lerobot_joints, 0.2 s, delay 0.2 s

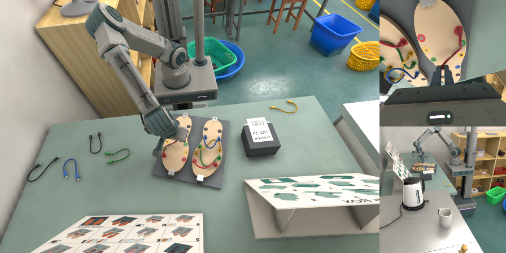R joints -134 -43 -119 104 -26 72 47, 490 -1 879, -30 14 -94, -40 -92 -1, 8. Torso joints 422. Camera 884 64 1516, -57 -2 -82, 8 99 -8
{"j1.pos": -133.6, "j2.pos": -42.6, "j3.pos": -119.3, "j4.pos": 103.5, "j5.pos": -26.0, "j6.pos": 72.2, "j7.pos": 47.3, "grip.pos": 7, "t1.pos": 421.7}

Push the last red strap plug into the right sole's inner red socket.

{"j1.pos": -135.1, "j2.pos": -30.0, "j3.pos": -120.9, "j4.pos": 115.3, "j5.pos": -39.6, "j6.pos": 48.2, "j7.pos": 56.8, "grip.pos": 0, "t1.pos": 422.1}
